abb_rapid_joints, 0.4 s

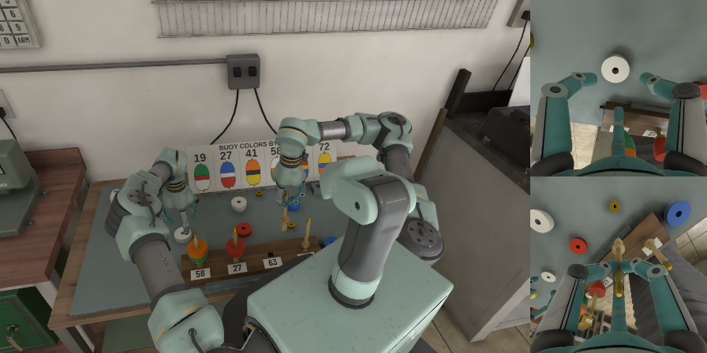R joints 101 49 -90 121 -118 114 44, 418 -220 204, 1 0 -100, -99 16 -1, 5, tips 0 -10 144, 9 5 144, -9 5 144. L joints 97 2 -119 51 -91 87 -53, 622 36 93, -1 0 -100, 32 -95 0, 68, tips 0 42 146, 36 -21 146, -36 -21 147. Torso joints 288. Base. Camera -112 277 890, 61 -48 -63, -59 -80 3
T_ROB_R: MoveAbsJ [101.0,48.9,-90.2,120.9,-118.0,114.2,43.7], vmax, fine, tool0;
T_ROB_R: g_MoveTo 4.5;
T_ROB_R: Set_thumb [0.0,-9.9,144.3];
T_ROB_R: Set_index [8.7,5.3,144.4];
T_ROB_R: Set_middle [-9.3,5.5,144.2];
T_ROB_L: MoveAbsJ [96.9,2.1,-118.7,51.0,-91.1,87.1,-53.4], vmax, fine, tool0;
T_ROB_L: g_MoveTo 68.3;
T_ROB_L: Set_thumb [0.0,42.1,146.1];
T_ROB_L: Set_index [36.3,-21.4,146.3];
T_ROB_L: Set_middle [-36.4,-21.2,146.8];
Set_torso [288.0];
Set_base [0.0,0.0,0.0];

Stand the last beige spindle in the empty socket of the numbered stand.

T_ROB_R: MoveAbsJ [97.0,39.3,-86.7,126.6,-118.9,113.6,59.6], vmax, fine, tool0;
T_ROB_R: g_MoveTo 32.7;
T_ROB_R: Set_thumb [0.0,17.4,124.0];
T_ROB_R: Set_index [-24.4,-14.6,111.4];
T_ROB_R: Set_middle [23.6,-13.6,112.4];
T_ROB_L: MoveAbsJ [95.0,0.8,-119.0,46.3,-91.1,87.0,-56.3], vmax, fine, tool0;
T_ROB_L: g_MoveTo 67.8;
T_ROB_L: Set_thumb [0.0,41.9,146.0];
T_ROB_L: Set_index [36.0,-21.3,146.2];
T_ROB_L: Set_middle [-36.3,-21.2,146.9];
Set_base [0.0,-0.1,0.0];
